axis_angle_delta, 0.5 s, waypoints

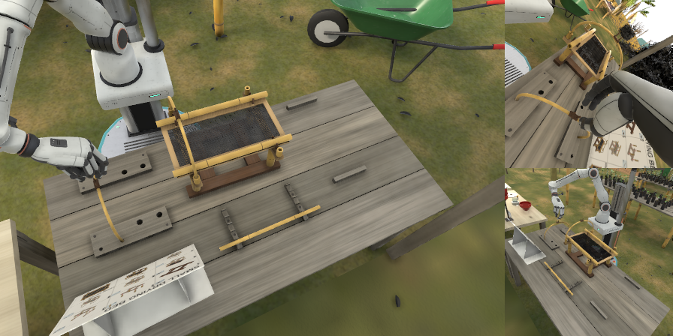R 551 -147 253, 21 3 -98, -11 99 1, 28, tips 21 42 177, 34 91 178, 9 91 178, -14 57 94, -31 55 85. Base. Camera 1160 146 1189, -45 20 -87, 31 95 6

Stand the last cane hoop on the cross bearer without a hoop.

position: -0.1 -0.1 -2.9; rotation: -0.87 0.49 -0.01 0.7; thumb: 0.0 0.0 0.0; index: 0.0 0.0 0.0; ring: 0.0 0.0 0.0; little: 0.0 0.0 0.0
base: 0.0 0.0 0.0
